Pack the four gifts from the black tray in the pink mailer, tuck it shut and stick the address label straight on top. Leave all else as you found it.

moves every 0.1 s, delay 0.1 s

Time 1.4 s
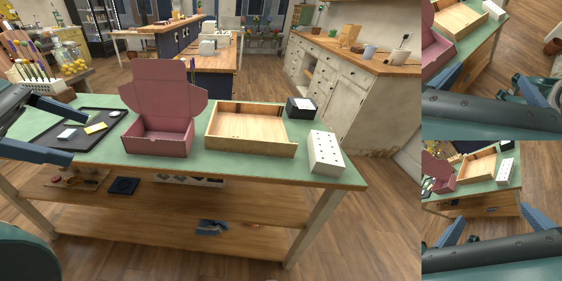C537 R602533271478559577597521512110e621564189 L442543314574561526531503405110e372567263 E517537

hold
B500501500
B502504501
B504508503
B506513504
B507517505
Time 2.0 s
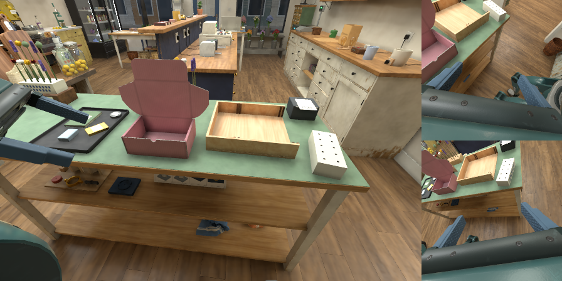C537 R602533271478559577597521512110e620564189 L442543314574561526531503405110e372567263 E517537

B509521506
B510524508
B512527509
B513530510
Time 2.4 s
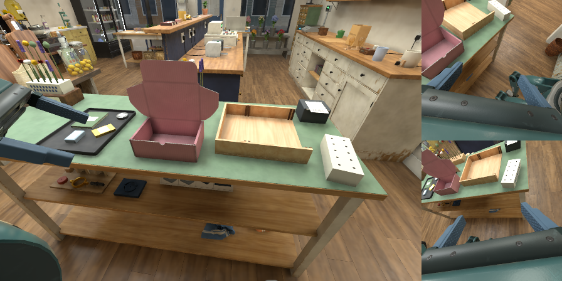C537 R602533271478559577597521512110e620564189 L442543314574561526531503405110e372567263 E517537

B514533510
B515535511
B516537512
B516539513
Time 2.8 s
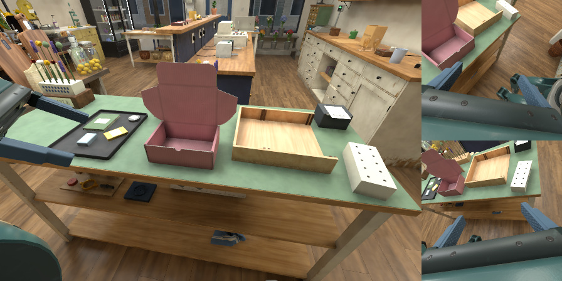C537 R602533271478559577597521512110e621564189 L442543314574561526531503405110e372567263 E517537

B516540513
B517540512
B517540512
B517539513
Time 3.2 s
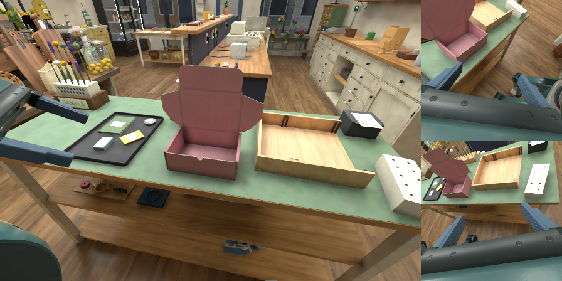C537 R602533271478559577597521512110e621564189 L442543314574561526531503405110e373567263 E517537

B516538513
B516537512
B515536511
B515534510
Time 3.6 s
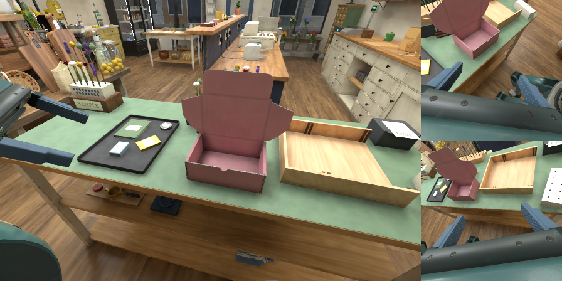C537 R602533271478559577597521512110e621563189 L442543314574561526531503405110e372567263 E517537

B513531510
B512528509
B510524508
B509521507
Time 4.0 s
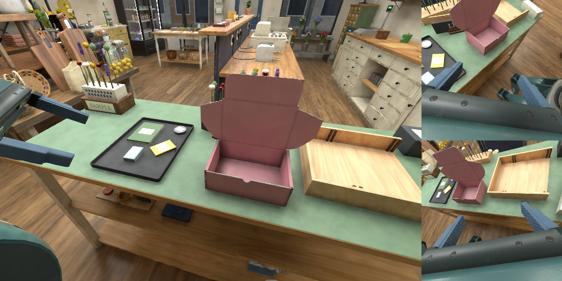C537 R602533271478559577597521512110e621563189 L442543314574561526531503405110e373567263 E517537

B508517506
B506514504
B504509502
B502505501
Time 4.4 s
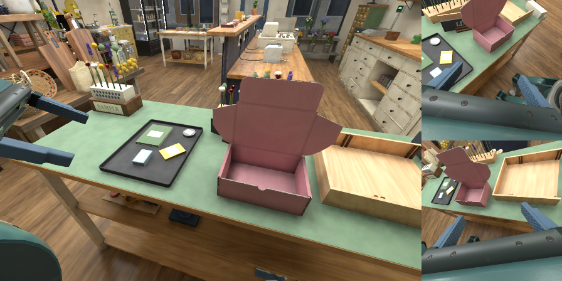C537 R602533271478559577597521512110e621563189 L442543314574561526531503405110e373567263 E517537

hold
hold
hold
hold
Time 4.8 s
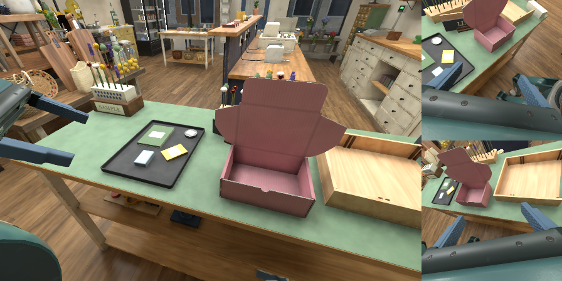C537 R602533271478559577597521512110e621563189 L442543314574561526531503405110e372567263 E517537

hold
E492503
E470509
E445517
E431522
E441519
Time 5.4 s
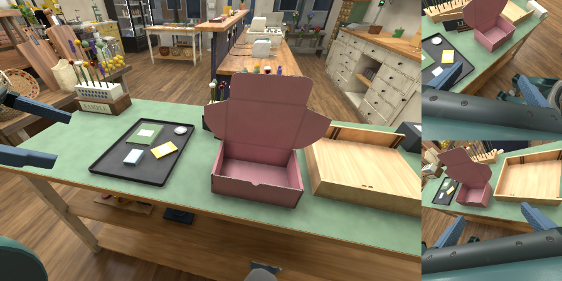C538 R598532281470559575595521521110e624563201 L434542309572561533540503408110e370567251 E512539

hold
hold
hold
hold
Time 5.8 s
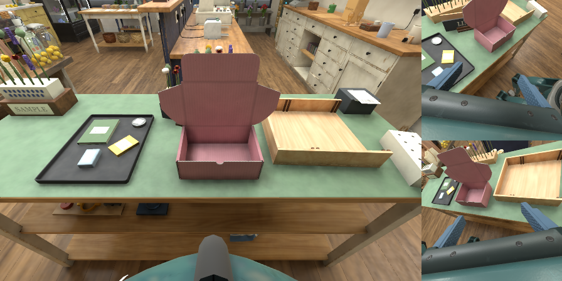C542 R586531301456559568589521540110e627562228 L420541296564561547557503418110e368565227 E500542

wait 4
R500500501
R500500502500499500500
R499501503500497501500e500502503
R499501504500496501500e500503505
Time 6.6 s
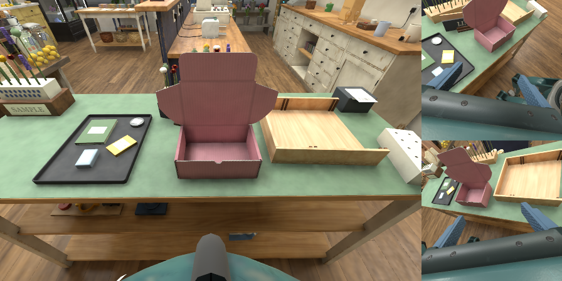C542 R585531302455559567589521541110e627561228 L419541296563561547558503419110e368565226 E500542

R498502505500495501500e499504508
R498502507500494501500e499504510
R497502508501493502500e499504510
R497503509501493502500e499504510
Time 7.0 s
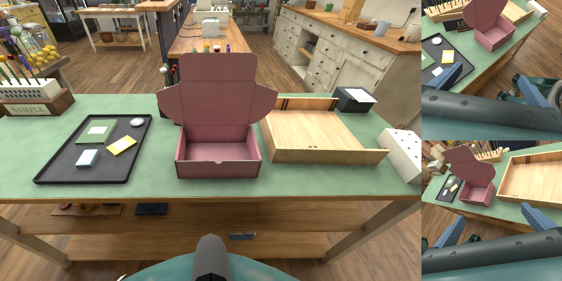C542 R584532304450558564585522547110e627563232 L419541296563561547558503419110e368565226 E500542

R496503511501492502500e499503512
R495503512501491502500e498503515
R494503513501490501500e498504517
R493504514501489501500e498503518
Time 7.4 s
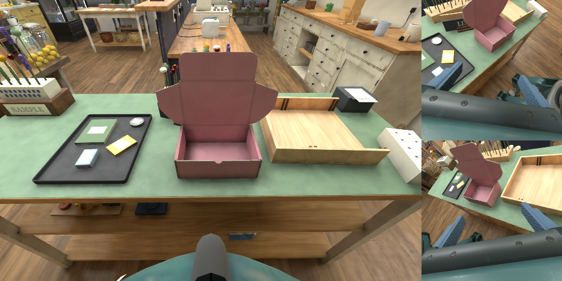C542 R583533309441556558578524557110e627564236 L419541296563561547558503419110e368565226 E500542

R491504515501488501500e499501517
R490505516502488501500e498500518
R489505517502488501500e498499519
R488505518502487501500e498497520
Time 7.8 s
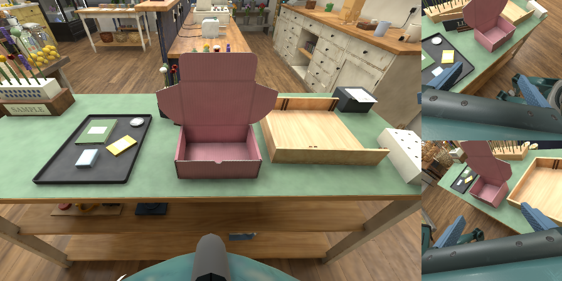C542 R579535315431554548567524570110e626565244 L419541296563561547558503419110e368565226 E500542

R488505518502487500500e497497522
R487505518503488499500e497496521
R486506518503488499500e497495521
R486506518503488499500e497493520
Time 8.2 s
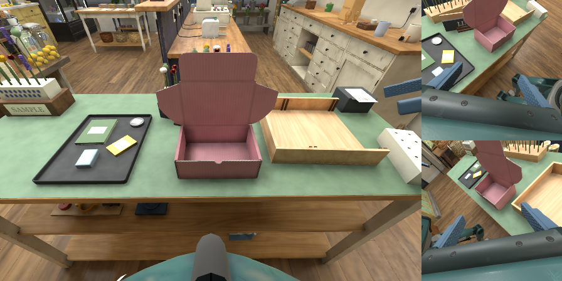C542 R574537322423553536553521582110e625563253 L419541296563561547558503419110e368565226 E500542

R486506518503488498500e497490520
R487506517503488498500e497489519
R488507517502489497500e497488519
R489508516502490496500e497487517
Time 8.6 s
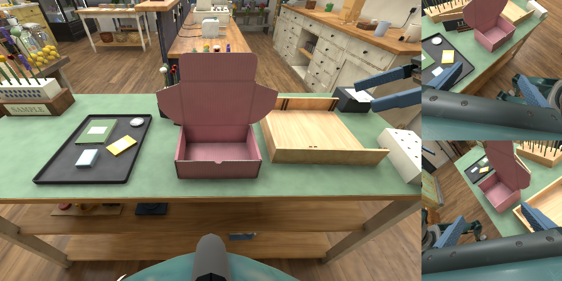C542 R568540330419554523538517591110e624559261 L419541296563561547558503419110e368565226 E500542

R490507515503491496500e497487515
R491507514503492496500e498485513
R493507514503493496500e498485512
R496507514503493495500e498484511
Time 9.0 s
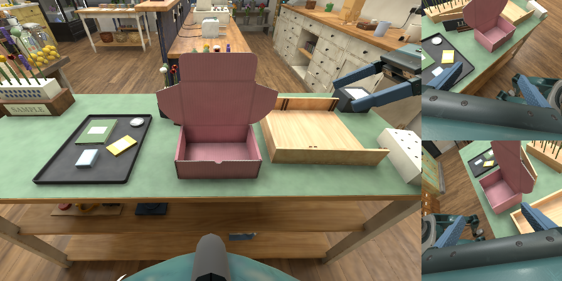C542 R564543336420558514525512596110e622553269 L419541296563561547558503419110e368565226 E500542

R498507513503494495500e498484510
R499506511502495495500e498484509
R500505510502495496500e498486507
R502505510502496496500e499486504
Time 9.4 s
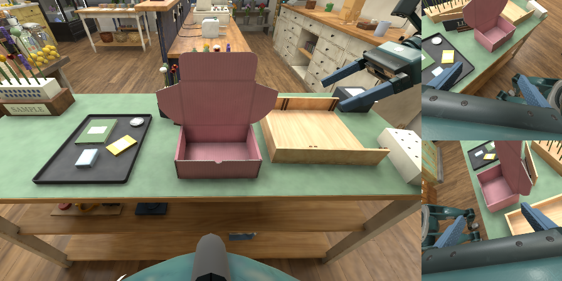C542 R562546342423563509517507598110e621547273 L419541296563561547558503419110e368565226 E500542

R504505509502497496500e499485505
R504504508502498496500e499488504
R504503507502498496500e499490503
R504503506502498497500e499491503
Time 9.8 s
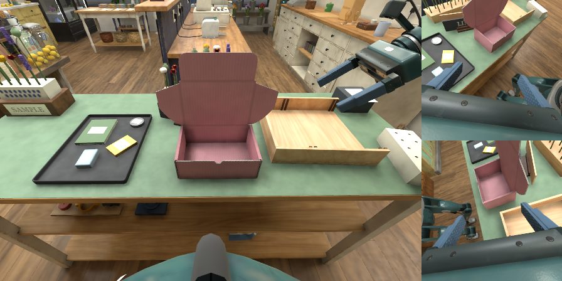C542 R564548345426567506512503599110e621541275 L419541296563561547558503419110e368565226 E500542

R504502504502499497500e500492501
R503501503501499498500e500493501
R503501502
R502501502500500499500
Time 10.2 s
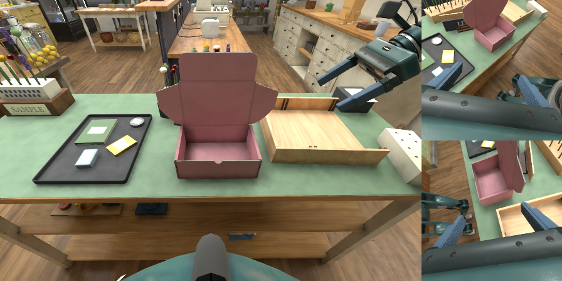C542 R565549347429570506509500600110e621538276 L419541296563561547558503419110e368565226 E500542

hold
hold
hold
L500500501
L498500503500499499500
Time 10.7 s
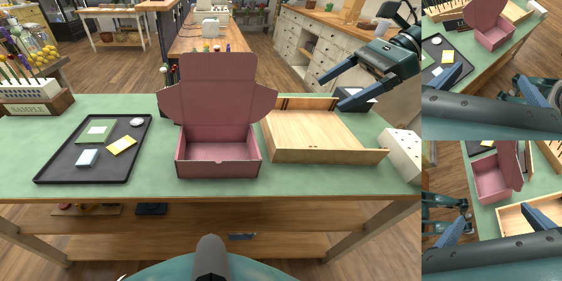C542 R566549348430571506509500600110e620537276 L419541296563561547558503419110e368565226 E500542

L496500506499498498500
L493501510499496497500e501504504
L490502514499495496500e503507510
L488503518498494495500e503508512
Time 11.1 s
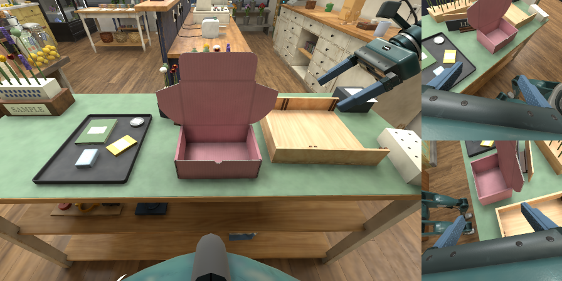C542 R566549348430571506509500600110e620537276 L417541299563560549561500421110e368566227 E500542

L487504522497493495500e501506511
L485506526496492494500e502507514
L484508529495491494500e502507517
L483510532495490494500e503508519
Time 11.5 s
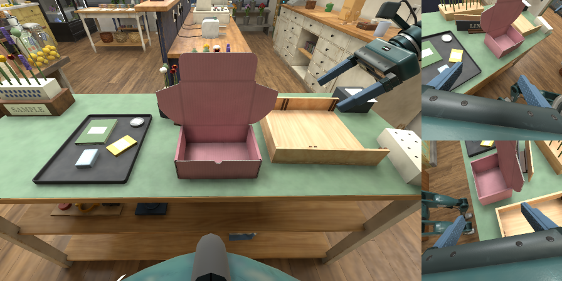C542 R566549348430571506509500600110e620538276 L412544309563557552568491428110e369569232 E500542

L483513535494490494500e503508519
L484516538493490494500e504507523
L486519540492489495500e505507525
L487521541491489496500e505505526
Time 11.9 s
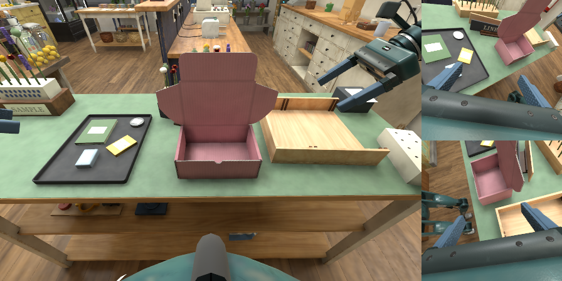C542 R566549348430571506509500600110e620537276 L405549324561557555576478439110e370571240 E500542

L489523541490489497500e505502527
L491525542490489499500e506501528
L492526542490489501500e506499529
L493526540490489503500e506496529
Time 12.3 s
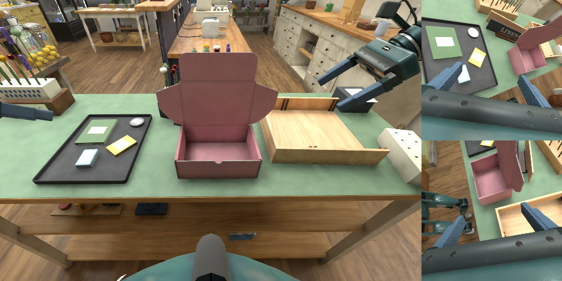C542 R566549348430571506509500600110e620537276 L401560341554564555584468455110e373572252 E500542

L494525538490489504500e506494528
L494524536490489506500
L492522533491490507500
L491520530492490509500e506489524
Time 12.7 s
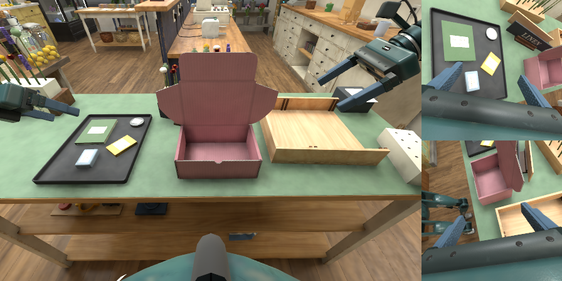C542 R566549348430571506509500600110e620537276 L399570357541575552591469473110e375570264 E500542

L490517527493490510500e505487522
L488513524493490510500e504485520
L487510521494491510500e504485518
L486507518496491510500e504486515
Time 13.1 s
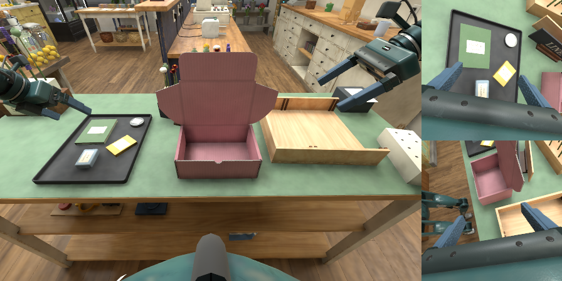C542 R566549348430571506509500600110e620537276 L394577368523585547597480489110e377564274 E500542

L486504515497492510500e504488513
L486502512497493509500e503488511
L487501509498494508500e502490509
L489500507499495507500e502493506
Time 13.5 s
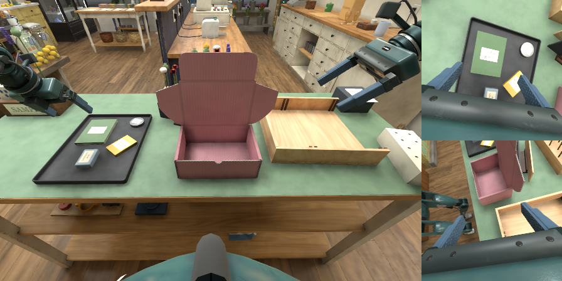C542 R566549348430571506509500600110e620537276 L389578374506589545600493500110e379559280 E500542

L492500505499496505500e502494505
L495499504499498503500e501495503
L497499502500499502500
hold
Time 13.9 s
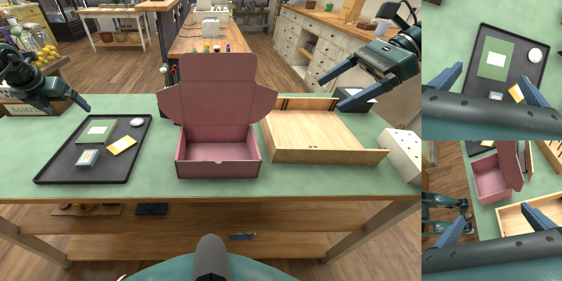C542 R566549348430571506509500600110e620537276 L386578376499590544600500504110e380556282 E500542

hold
hold
L503512505
L505525511500501500500
L507538516499502500500
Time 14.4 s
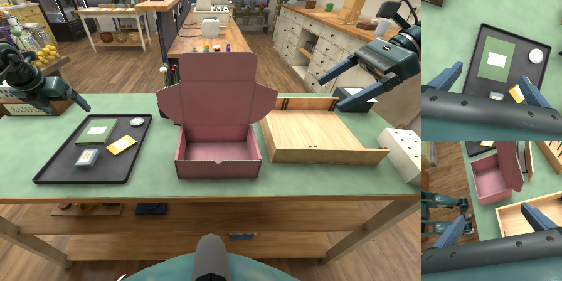C542 R566549348430571506509500600110e620537276 L386579377498590544600500505110e380556282 E500542

L508543519
L508543519500502500500
L507540517
L504531512
